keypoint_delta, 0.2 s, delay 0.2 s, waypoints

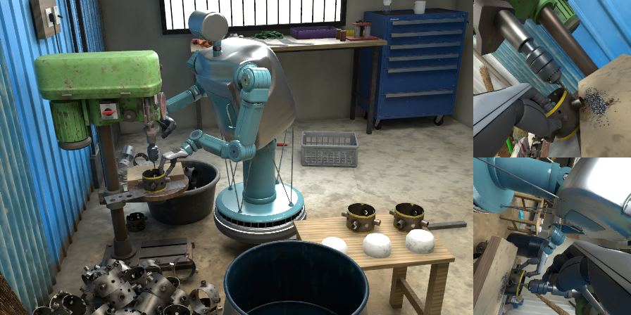R -385 739 2093, -28 45 -85, 85 -30 -44, 0, tips 12 50 121, 21 42 122, 2 50 126. L -357 843 1868, -37 90 -23, 72 43 54, 0, tips 15 -40 124, 21 -54 125, 4 -57 124. Base. Camera 897, -1 38 92, 100 4 0

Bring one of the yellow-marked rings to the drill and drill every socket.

R490503504504498498505499499t508529482i497478486m503484491 L500501501504502501497497497t503490497i499508497m500505498 B500501500
